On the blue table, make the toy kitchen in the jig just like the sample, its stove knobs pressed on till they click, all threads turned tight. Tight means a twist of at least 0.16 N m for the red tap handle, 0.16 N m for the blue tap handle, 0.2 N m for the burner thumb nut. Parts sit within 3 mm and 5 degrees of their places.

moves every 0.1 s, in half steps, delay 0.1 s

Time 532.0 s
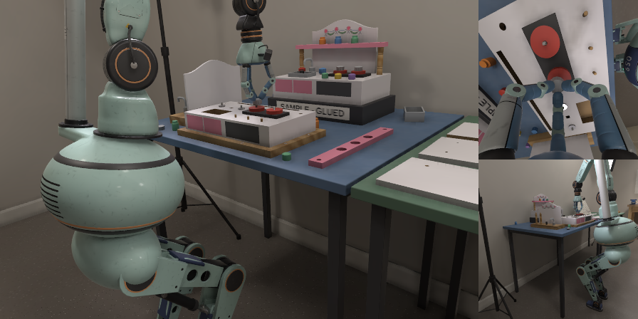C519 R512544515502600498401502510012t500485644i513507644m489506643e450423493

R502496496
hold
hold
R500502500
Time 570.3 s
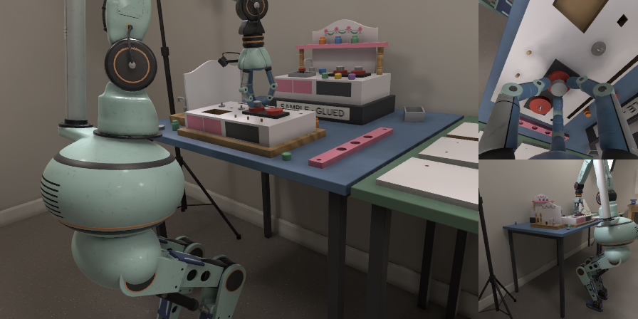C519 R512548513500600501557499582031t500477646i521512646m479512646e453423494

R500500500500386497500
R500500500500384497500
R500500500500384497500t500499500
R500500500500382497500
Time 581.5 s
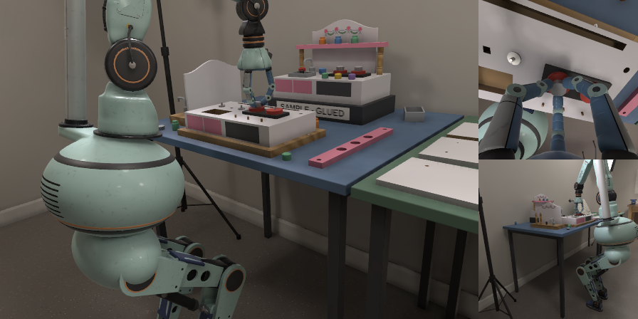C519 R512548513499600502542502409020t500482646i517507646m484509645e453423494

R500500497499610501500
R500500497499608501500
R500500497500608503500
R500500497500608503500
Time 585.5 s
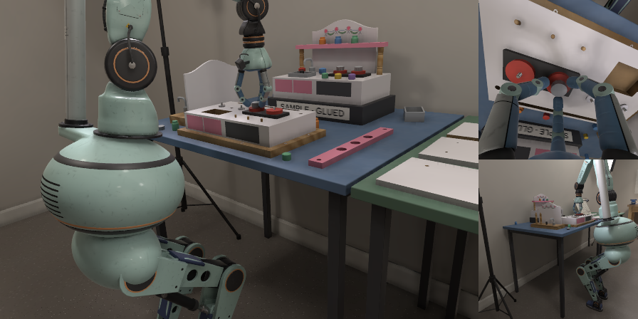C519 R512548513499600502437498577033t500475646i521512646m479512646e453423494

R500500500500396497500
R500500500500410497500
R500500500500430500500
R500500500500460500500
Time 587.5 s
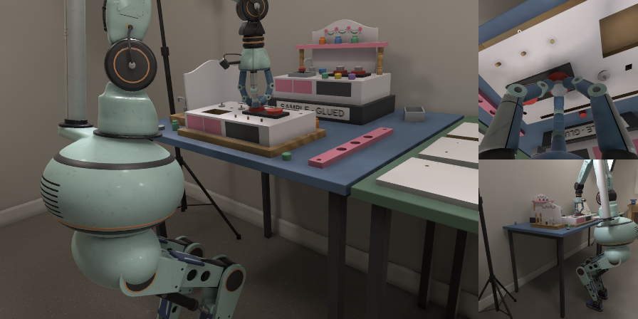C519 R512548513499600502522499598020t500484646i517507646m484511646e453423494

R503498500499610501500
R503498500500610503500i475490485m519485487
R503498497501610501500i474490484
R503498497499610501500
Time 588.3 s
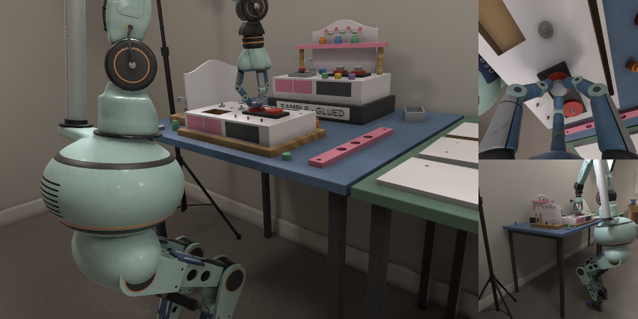C519 R512548513499600502595501469020t500483646i517507646m484510645e453423494

R502498496499608501500
R502498496500608503500
R502498496501608501500
R500498497499610501500t501519490i475491485m519487488
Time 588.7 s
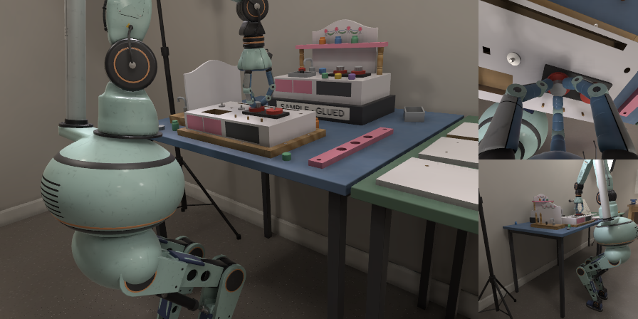C519 R512548513499600502542502409020t500482646i516507646m484509645e453424494

R499498496499610501500
R499498496500610503500
R499498496500608503500t501519490i477490486m521489488
R499498499499604501500
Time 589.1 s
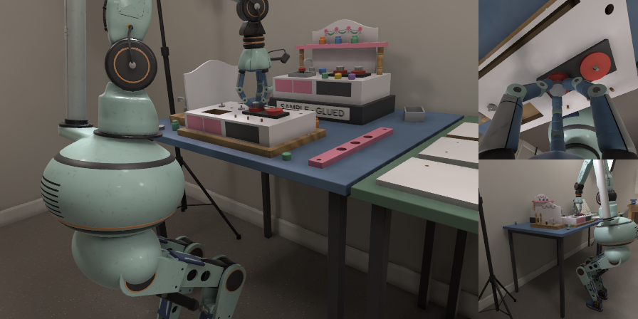C519 R512548513499600502460502408020t500482646i515507646m482508645e453424494

R499498499499590501500
R499498499499568501500
R499498499499538501500
R499498499500512500500
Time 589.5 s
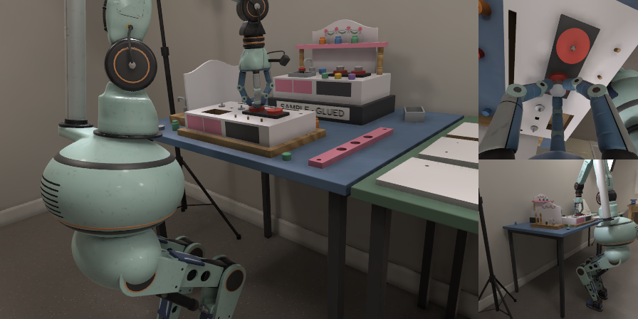C519 R512548513499600502412500453020t500482646i515508646m482508646e453424494

Rt501519490i479489487m522488487
hold
Rt501515493i484491491m517491491
R499498499500494500500t500505498i494497498m506497498
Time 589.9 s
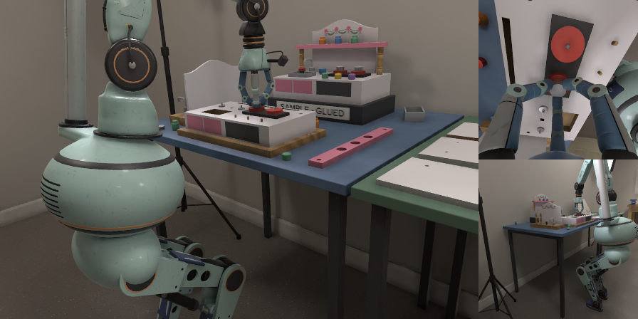C519 R512548513500600502409500458020t500482646i515507646m482508646e453423494

R499498499500484500500t500499500i501501500m499500500
R499498499500460500500t500497500i502502500m498502500
R500498500500436500500t500496500i503502500m497503500
R500500500500414497500i503501500
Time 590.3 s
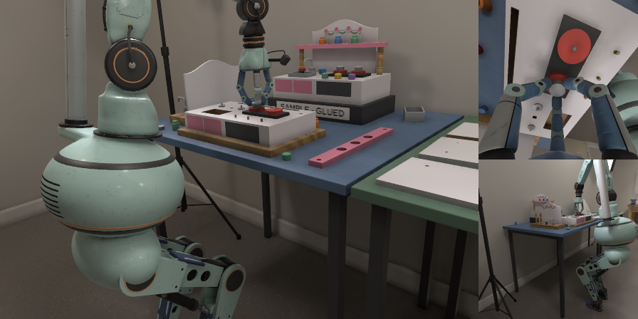C519 R512548513499600502420500439025t500479647i517509646m480509646e453423494

R500500500500398497500
R500500500501392499500t500499500i502502500m501500500
R500500500501394499500t500499500i502502500m501501500
R500500500500392497500t500499500
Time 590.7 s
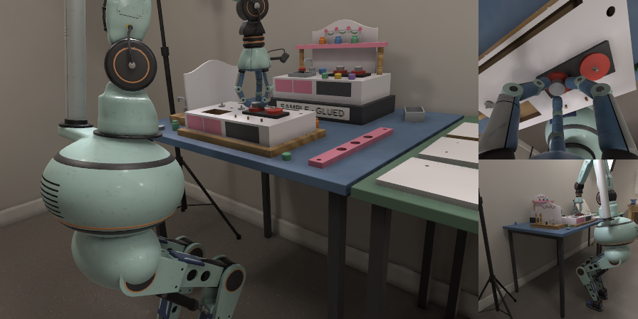C519 R512548513499600502484502401030t500477647i519511646m478511646e453423494

R500500500500392497500t500499500
R500500500500392497500i501501500
R500500500501394499500
R500500500500394500500
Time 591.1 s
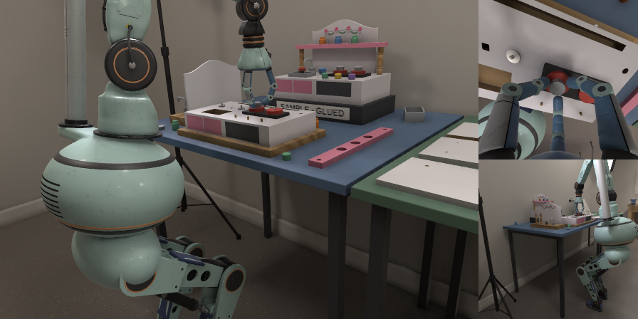C519 R512548513500600502561502421032t500476647i521512646m479512646e453423494

R500500500500392497500
R500500500500392497500
R500500500500392497500
R500500500501392499500
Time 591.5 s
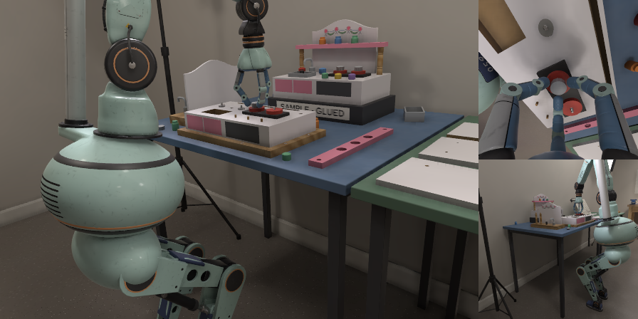C519 R512548513500600502600500490032t500476647i521512646m479512646e453423494

R500500500500390500500
R500500500500392497500
R500500500500394497500
R500500500500394497500
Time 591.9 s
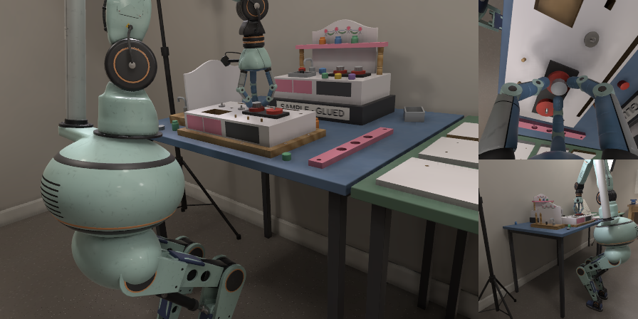C519 R512548513500600502575499566032t500476647i521512646m479512646e453423494

R500500500500392497500
R500500500500392497500
R500500500499392499500
R500500500499394499500
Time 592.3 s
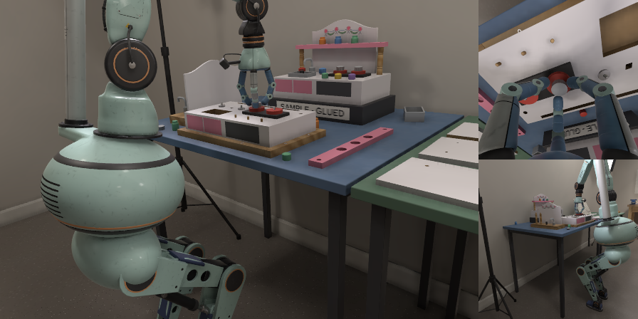C519 R512548513500600502503498600032t500476647i521512646m479512646e453423494

R500500500501390499500
R500500500501390499500
R500500500500392497500
R500500500500392497500
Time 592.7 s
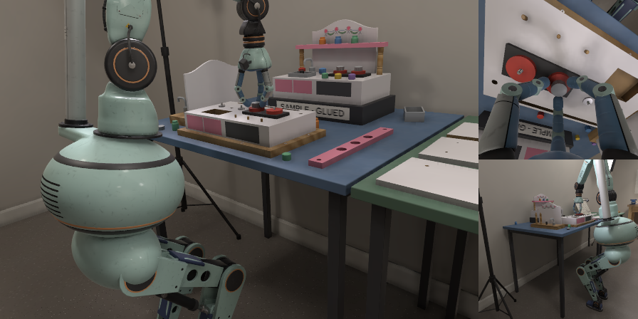C519 R512548513499600502428498569032t500476647i521512646m479512646e453423494

R500500500500396497500
R500500500500410497500
R500500500501432499500
R500500500500462500500
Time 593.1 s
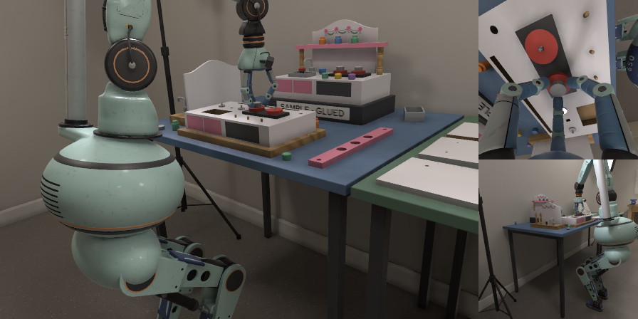C519 R512548513499600502400499506032t500476647i521512646m479512646e453423494

hold
hold
R500500500500506500500t500505500i496498500m504498500
R500500500500514500500
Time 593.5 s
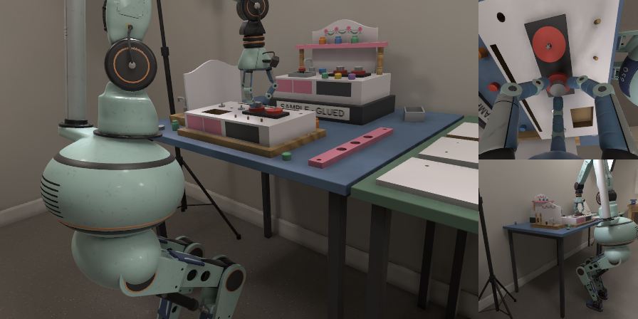C519 R512548513499600502400499495032t500476647i521512646m479512646e453423494

R500500500500532500500t500505500i496498500m504498500
R500500500500550500500t500505500i496498500m499500500
R500500500499572501500t500505500i496498500m499500500
R500500500500592503500t500500499i496497500
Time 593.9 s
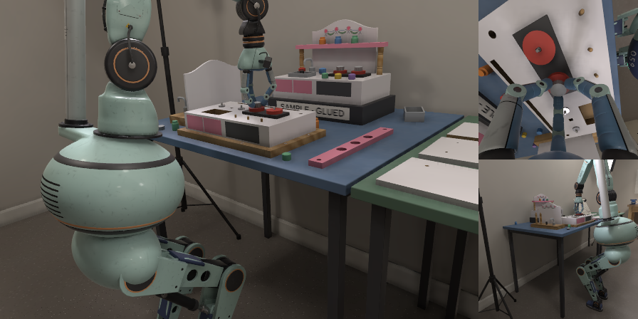C519 R512548513500600502403499524024t500481647i517510647m481511647e453423494

R500500500500598503500t500511495i487493493m515491493
R500500500500598503500t500521488i473486482m528484483
R500500500499598501500t500529482i465482471m535479473
R500500500499600501500t500527483
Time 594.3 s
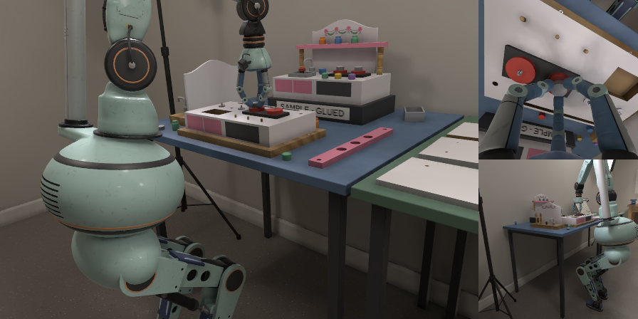C519 R512548513499600502445498583020t500484646i516508646m483511646e453423494

R501500501501602501500
R501498501501600501500i465483472
R503498500499600501500m532479475
R503498500499602501500
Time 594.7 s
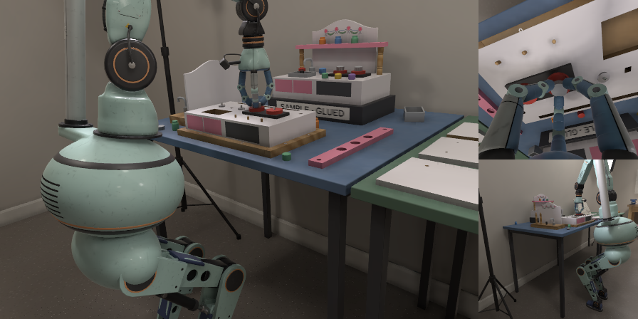C519 R511548513499600502518498598019t500484646i516507646m484511646e453423494

R503498500501600501500
R504498499501600501500
R504498499499590501500
R504498499499578501500i464485472m531479475
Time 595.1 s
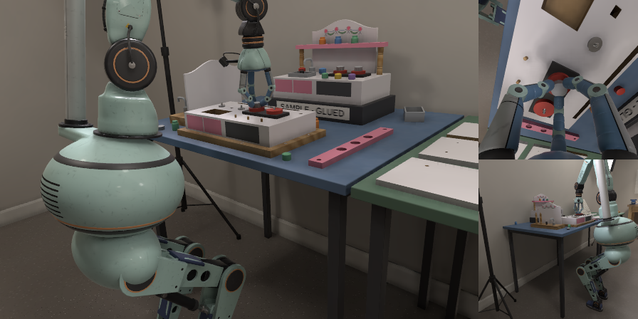C519 R511548513499600502580500560019t500484646i517507646m484511646e453423494

R504498499501570501500
R504498499501560501500
R504498496500554500500i463485471
R504498496500552500500
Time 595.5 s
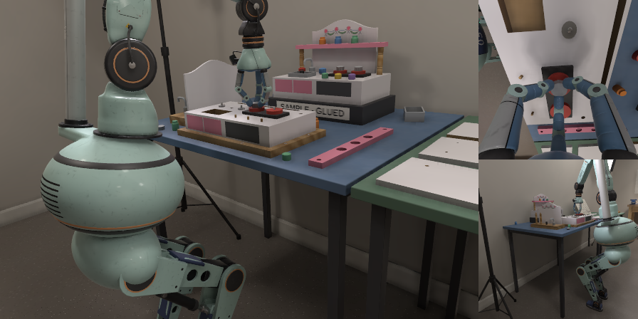C519 R511548513499600502599501513019t500484646i517507646m484510646e453423494

R504498496500554500500
R504498496499554501500
R504498496499552501500t501527483i463486471m530479476
R504498496500552500500
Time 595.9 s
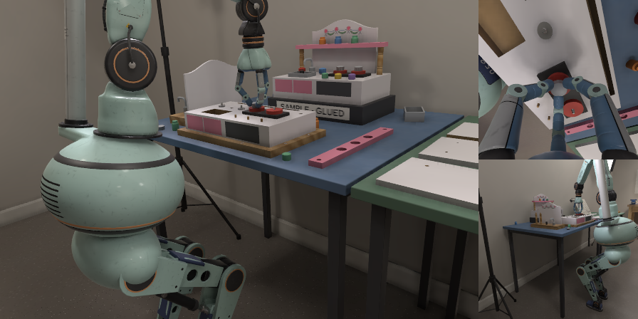C519 R511548513499600501596501473019t500484646i516507646m484510646e453423494

R503498494500554500500
R503498494500554500500
R503498494500552500500
R500498494500554500500
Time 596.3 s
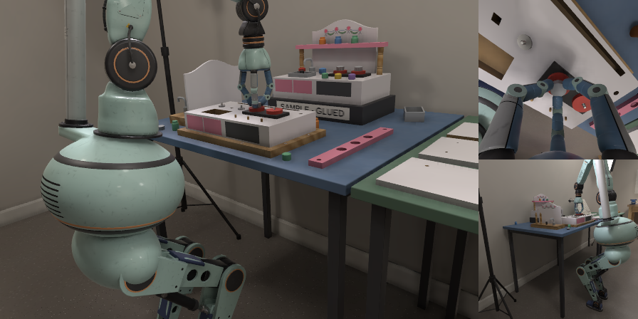C519 R512548513499600502578501437019t500483646i515508646m483508646e453423494

R500498494500554500500
R500498494500554503500t501528483i465485472m532483476
R500498494500554503500
R500498494500552500500
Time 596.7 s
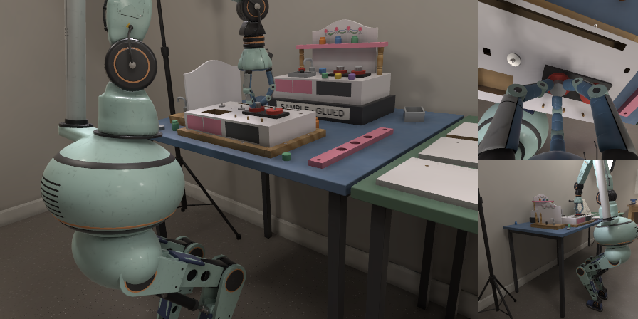C519 R512548513499600502546502411019t500483646i514509645m482508646e453424494

R500498494500552500500t501528483i466484473m533483476
R499498496499554501500
R499498496499554501500
R497498494499554501500
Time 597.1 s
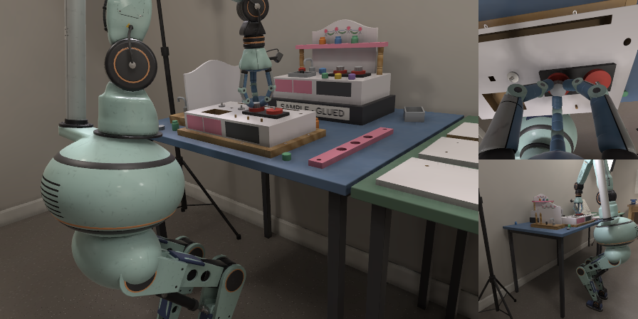C519 R512548513499600502507502400019t500483646i514509645m482508646e453424494

R497498494500552500500
R499498496500554500500t501528483i467483473
R499498496499554501500
R499498496500552503500
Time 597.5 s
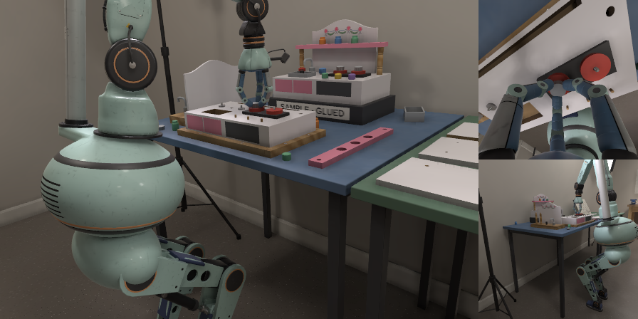C519 R512548513500600502467502406019t500483646i514508645m482508646e453423494

R497498497501552501500
R497498497500554500500t501528483m534484475
R497498497499554501500
R497498497499552501500
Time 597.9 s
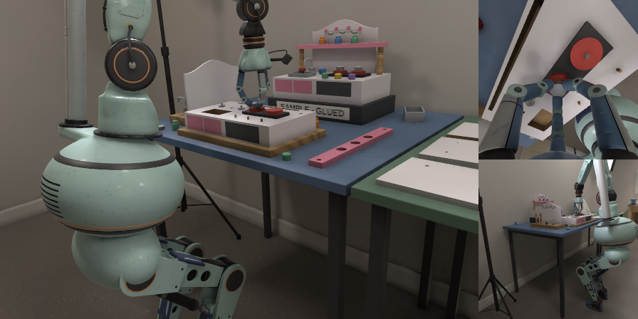C519 R512548513500600502432501426019t500483646i514508645m483509646e453423494

R497498497499554501500
R497498497499552501500
R499498499501530501500
R499498499500510500500
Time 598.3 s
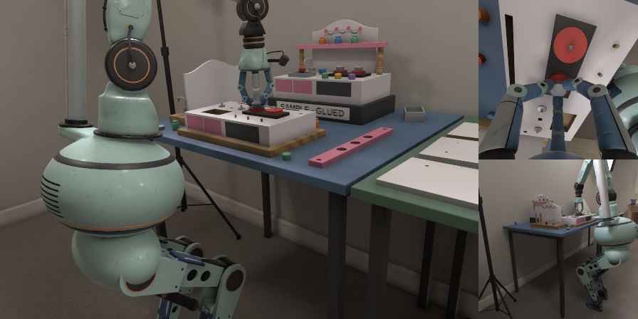C519 R512548513500600502410500456019t500483646i515508645m483509646e453423494

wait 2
Rt501521488i473486481m526485483
Rt500508497i490495495m510495496
Rt500499500i501501500m499500500
Rt500497500i502502500m498502500
Rt500496500i503502500m497502500
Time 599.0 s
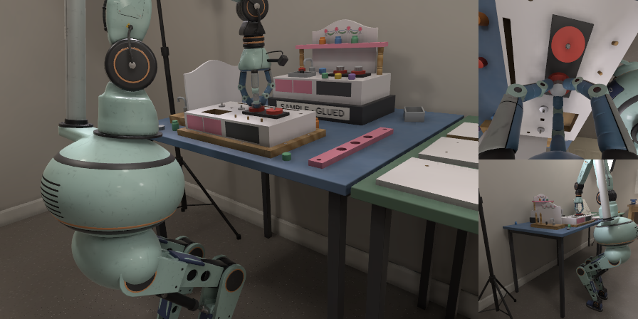C519 R512548513500600502409500458022t500482647i516508646m482510647e453423494

hold
hold
Rt500498500i502501500
Ri502502501
R500500500500494500500
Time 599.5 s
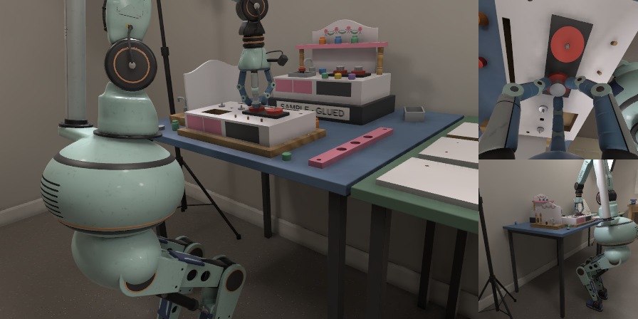C519 R512548513500600502409500458029t500478647i519510646m479512647e453423494

R500500500500484500500t500499500
R500500500500462500500
R500500500500438500500
R500500500501418499500
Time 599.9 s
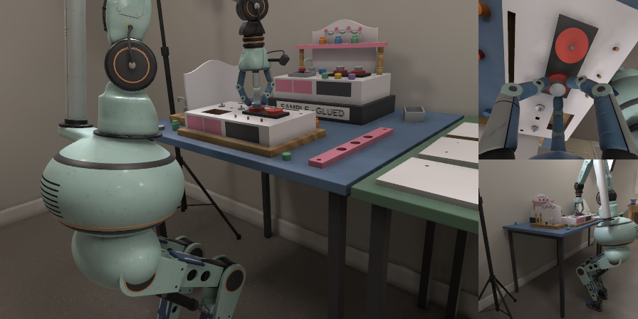C519 R512548513499600501417500445031t500476647i520512647m479512647e453423494

R500500500501408499500
R500500500500416497500
R500500500500432497500
R500500500500462500500
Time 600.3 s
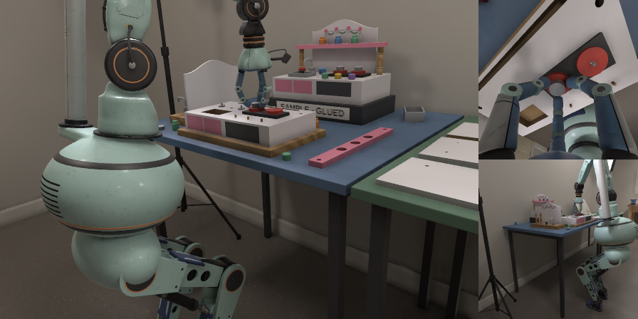C519 R512548513500600502466501406032t500476647i520512647m479512647e453423494

hold
R500500500
hold
Rt500505500i495497500m505498500
hold
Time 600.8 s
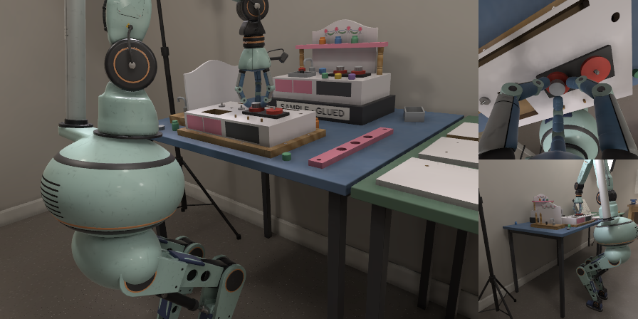C519 R512548513499600502482501402032t500476647i520512647m479512647e453423494

Rt500505500i495497500m505497500
Rt500499500i495497500m505497500
Rt500506498i493496497m507496497
Rt500518492i480489488m520488488
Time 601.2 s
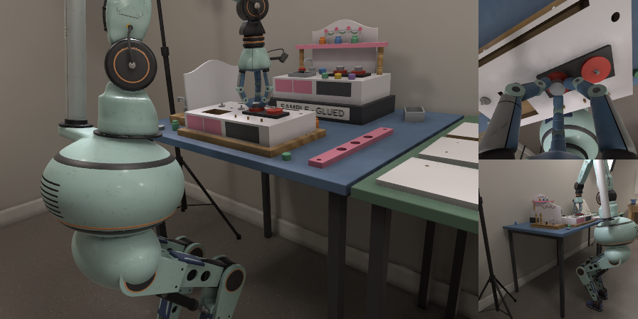C519 R512548513499600502482501402023t500478647i516509648m483510648e453423494

Rt500528484i469483476m531482476
Rt500530482i466481472m534480472
hold
Rm532479473
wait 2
R500498497500516500500
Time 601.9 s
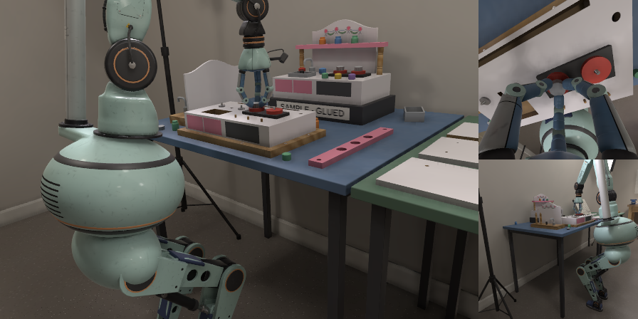C519 R512548513499600502482501402019t500481646i515508646m485510646e453423494

R500498497500532500500
R500498500500528500500
R500498500500516500500i467485474m531477473
R499498499500510500500t500526485i468487477m528477476
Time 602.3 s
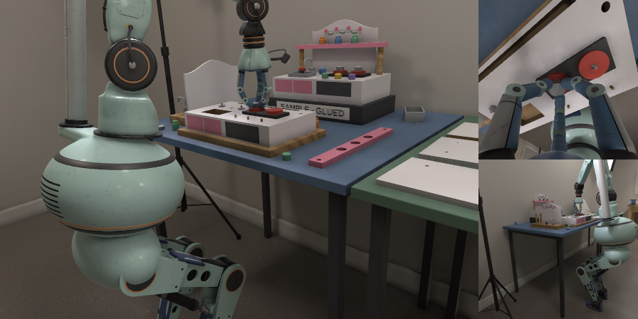C519 R512548513500600502466501406019t500481646i515505646m486512646e453423494

R499498499500508500500t500520489i474492484m521480483
R500498500500508500500t500522488i473491482m522478481
R500498500500510500500t500525486i469490479m525476478
R499498501500510500500t500527484i467488476m529475474
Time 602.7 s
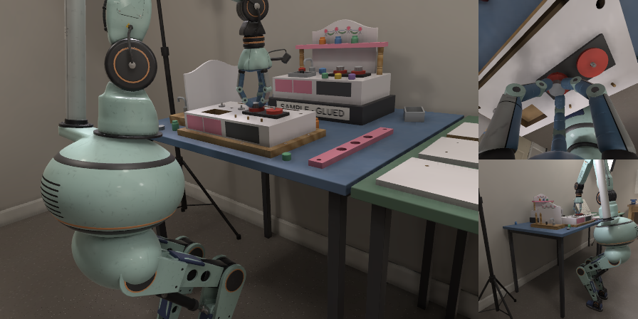C519 R512548513500600502460501409019t500481646i515505646m486512646e453423494

R497498500500508500500t500528483i466488474m530474472
R497498500500510500500i465488474
R499498501500510500500m530473472
R499498501500508500500
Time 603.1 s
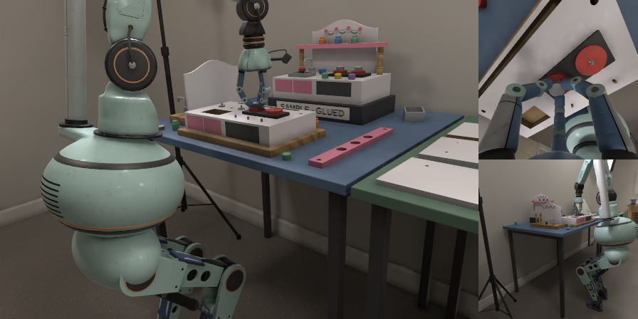C519 R512548513500600502453502412019t500481646i515505646m486512646e453423494

R499498501500508500500
R499498501500510500500i465489474m529472472
R499498501500510500500
R499498501500510500500
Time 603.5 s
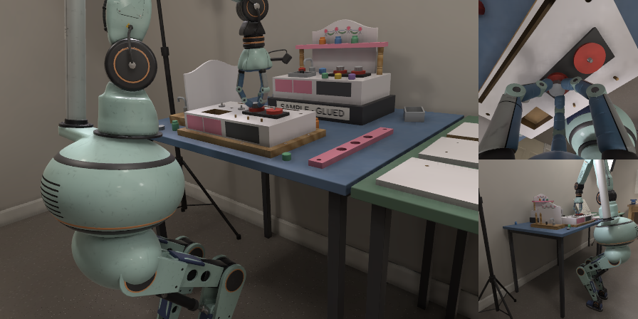C519 R512548513500600502448501415019t500481646i514506646m485511646e453423494

R499498501500510500500
R499498501500508500500
R499498501500508500500i468486475m528471472
R499498501500510500500i472481477
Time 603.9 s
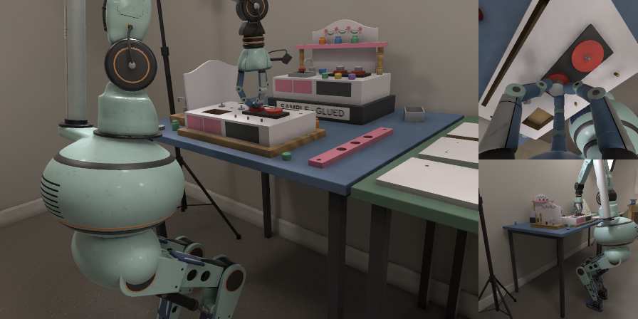C519 R512548512500600502443501418019t500481646i509513645m485511646e453423494

R500498503500510500500i476479479m529472472
R501498501500510500500i493477490
R503500497499510501500t500528483i494484491m532482474
R495504491500508503500t500518489i493491494m527503486
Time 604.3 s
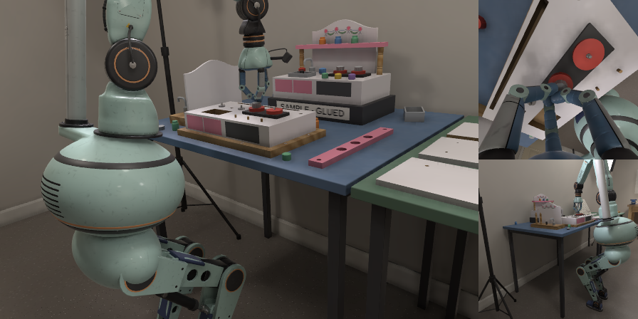C519 R512547514500600502436501423006t500491641i492500633m490487637e453423494

R495504491501508501500i493492493
R495504491499506501500t500489505i515504513m501518509
Rm502517508
Ri512502511m504515507
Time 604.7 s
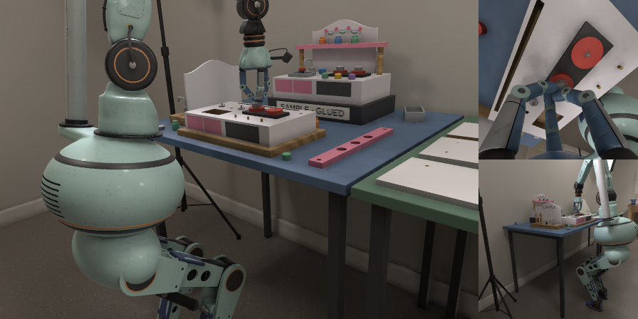C519 R512547514500600502433502426004t500488643i496501639m488491642e453423494

R496508493t500490504i507501507m507512504
R501500499500500500500t500448501m508512503
Rt500478504i503499501m512509497
Rt500540486i490491490m525501486
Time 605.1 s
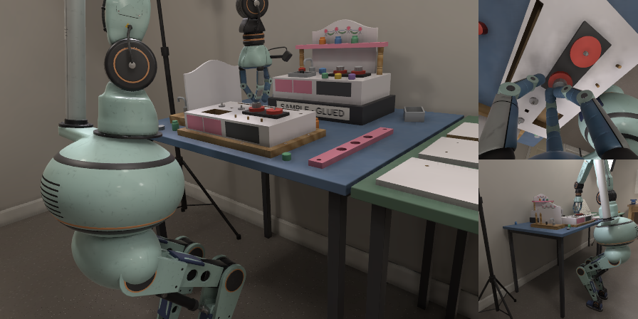C519 R512546514500600503432502426026t500454651i496502642m489492646e452423494

Rt500569475i480485477m535494472
Rt500554474i478485477m536494471
Rt500529482i480486479m531492475
R497502497t500521486i487489485m528494479
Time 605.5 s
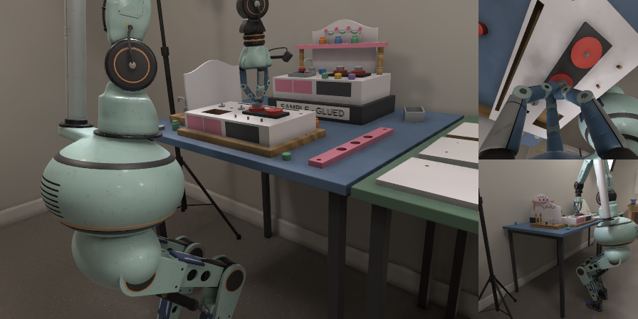C519 R513547514500600503432502426003t500491645i494501640m490491643e452423494

R497504497t500505496i504499499m512502493
R497504497500496500500t500489501i522509506m493513502
R497506497499488501500t500486501i526511507m486516504
R496506496499468501500i523510507m486516505
R496508496497444500500t500494501i522510507m486517506
